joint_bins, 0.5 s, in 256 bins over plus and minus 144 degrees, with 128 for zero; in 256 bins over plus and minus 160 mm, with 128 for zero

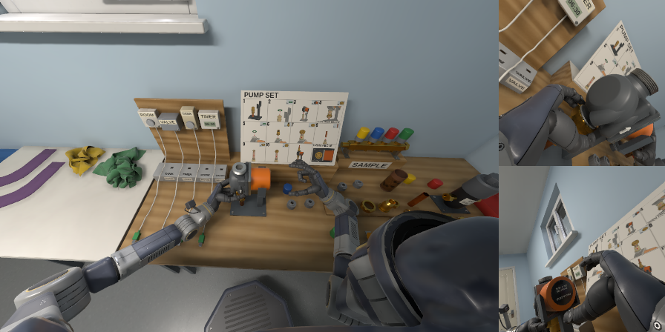R joints 90 12 -54 70 126 -92 -52, 422 -264 201, 27 96 0, 68 -19 71, 89, tips 15 -5 124, 24 99 125, 6 98 126, -10 40 66, -21 39 59. L joints 43 44 -115 76 41 27 93, 473 -77 135, -7 -100 0, -100 7 0, 50, tips 16 -15 124, 24 -80 125, 6 -79 125, -10 -40 63, -21 -39 57. Torso joints 685. Base. Head -14 49. Camera 110 -20 694, 64 -16 -75, -25 -97 0

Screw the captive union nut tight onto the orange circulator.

128 128 128 128 128 128 128 235 128 128 128 128 128 128 128 128 128 128 128 128 128 128 128 159 100 116 135 151 125 77 93 128 128 128 128 128 128 128 128 128 128 128 124 128 128 126 128 128 128 128 128 128
